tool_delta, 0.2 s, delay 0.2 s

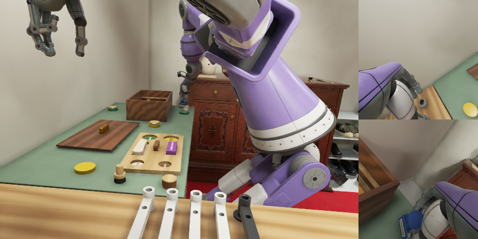R 38 265 1391, 0 100 0, -27 0 96, 36, tips 15 20 124, 24 71 125, 6 72 125, -10 43 56. L -234 0 491, 0 100 0, 99 0 -10, 45, tips 15 -9 125, 21 -71 127, 4 -67 126, -10 -40 66. Base. Camera 1072, 1 27 96, 100 -4 0

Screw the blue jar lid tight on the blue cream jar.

R499500501500500499501t500499500i500501500m500501500r500500500 L500500500500500500499t500501500m500500500r500500500
